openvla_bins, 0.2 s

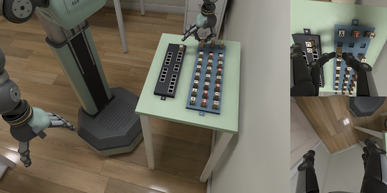R -285 133 634, 7 58 81, 59 -67 44, 126, tips 0 -75 145, 23 74 147, 0 74 147, -23 74 147. L 286 -284 1072, 7 59 81, 96 18 -22, 13, tips 0 17 144, 23 -95 136, 0 -14 145, -23 -93 137. Base. Camera 803, -7 -59 -81

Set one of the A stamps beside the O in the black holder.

128 128 128 128 128 128 255 128 128 128 128 128 128 128 128 128 128 128 128 110 122 118 128 128 128 0 128 128 128 128 131 129 128 128 128 128 131 129 128 128 128
